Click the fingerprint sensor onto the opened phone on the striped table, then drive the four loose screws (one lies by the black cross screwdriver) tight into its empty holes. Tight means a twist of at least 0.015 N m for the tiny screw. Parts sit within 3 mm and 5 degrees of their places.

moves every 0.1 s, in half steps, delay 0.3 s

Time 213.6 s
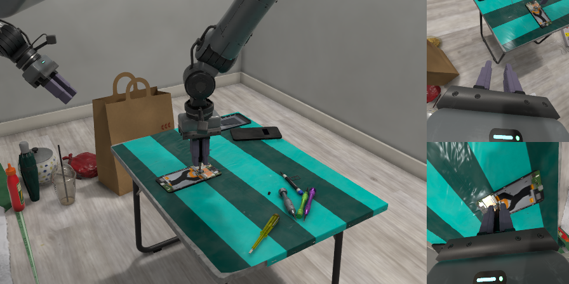C528 R493651504500600500402500481013e533525470 L403628553569572495493500400029e282559544

R499510496500616500500
R499510496500604500500
R499510496500580500500
R499510496500550500510
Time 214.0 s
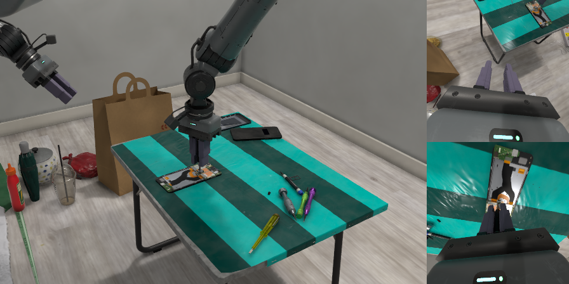C528 R493651504500600500423500564013e532526468 L403628553569572495493500400029e282559544

R499510496500522500505
hold
R499510496498502501500
hold
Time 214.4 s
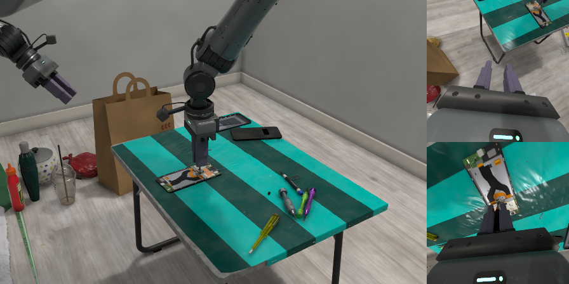C528 R493651504500600501464499593013e532526467 L403628553569572495493500400029e282559544

hold
R499510496500486500500
R499510496500464500500
R497510497499434498500
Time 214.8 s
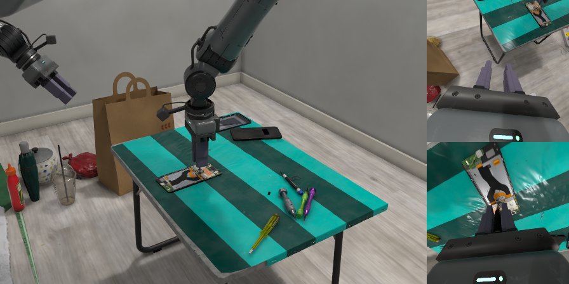C528 R493651504500600500465500594018e532527467 L403628553569572495493500400029e282559544

R498510499499406498500
R497510497500390500500
R499510496500384500500
R499510496500382500500
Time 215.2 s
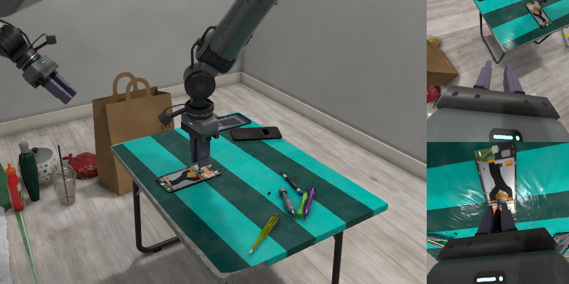C528 R493651504500600500434500575018e532527468 L403628553569572495493500400029e282559544

R499510498500382500500
R499510496498384501500
R497510497499384498500
R497510497500384500500
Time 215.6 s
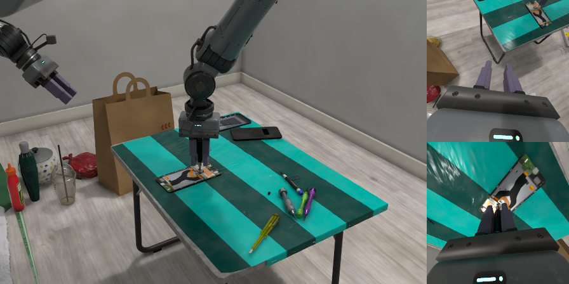C528 R493651504500600501400500497018e532526469 L403628553569572495493500400029e282559544

R499510496500384500500
R499510498500384500500
R499510496499382498500
R497510497499382498500
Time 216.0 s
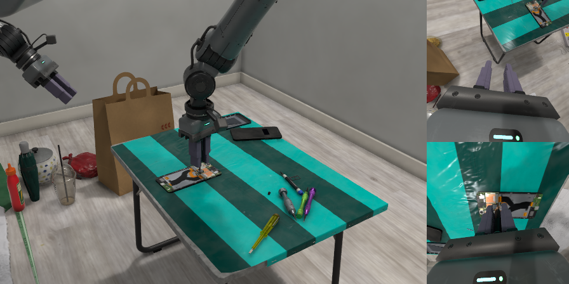C528 R493651504500600500439500421018e533526469 L403628553569572495493500400029e282559544

R497510497498384501500
R499510496498384501500
R499510496500382500500
R498510494500382500500
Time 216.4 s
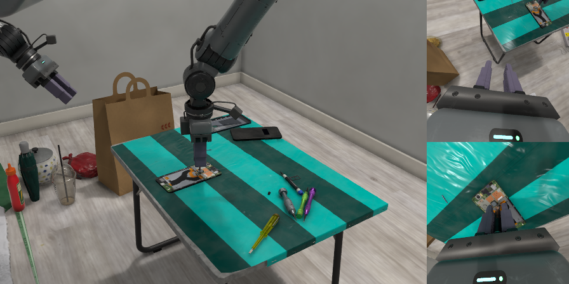C528 R493651504500600500524500403018e533525470 L403628553569572495493500400029e282559544

R499510496500384500500
R499510496500384500500
R499510496500384500500
R499510496500384500500
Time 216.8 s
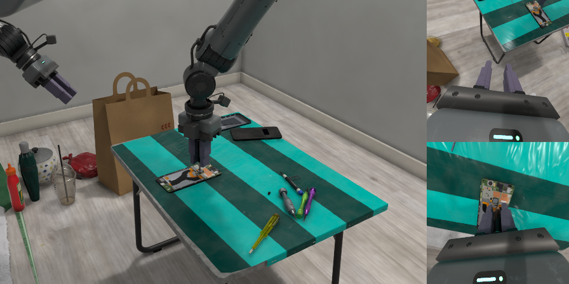C528 R493651504500600500590500457018e533525470 L403628553569572495493500400029e282559544

R499510496500382500500
R499510496500382500500
R498510499500384500500
R498510499500398500500
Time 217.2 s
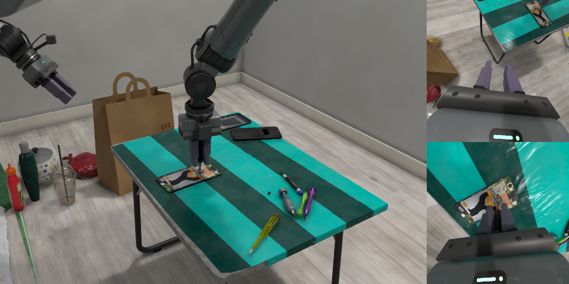C528 R493651504500600500590500543018e533525471 L403628553569572495493500400029e282559544

R498510499500420500500
R499510496500450500500
R499510496500478500500
hold
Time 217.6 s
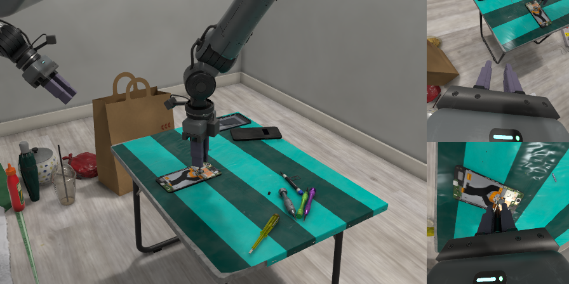C528 R493651504500600500532500595018e533525471 L403628553569572495493500400029e282559544

hold
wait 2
R497510497498500499482
hold
R498510499500500500500
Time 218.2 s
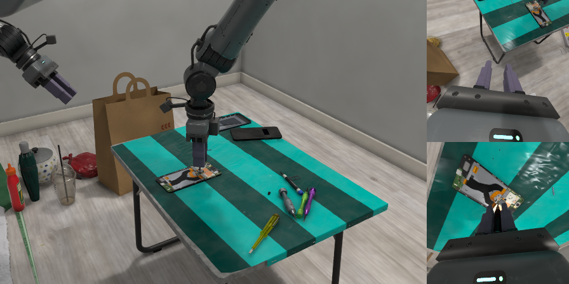C528 R493651504500600501516499599018e533524471 L403628553569572495493500400029e282559544

hold
hold
hold
hold
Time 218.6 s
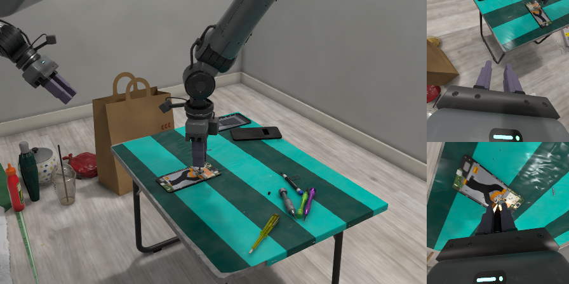C528 R493651504500600500516500599018e533525471 L403628553569572495493500400029e282559544

hold
R499510496500514500500
R499510496500536500500
R499510496500566500500
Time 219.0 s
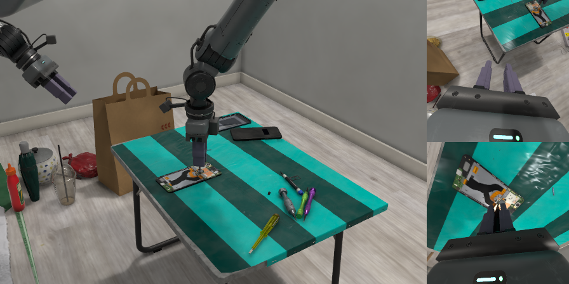C528 R493651504500600500516500599014e533525471 L403628553569572495493500400029e282559544

R499510496498596501500
R499510496498610501500
R499510496500616500500
R499510496500618500500
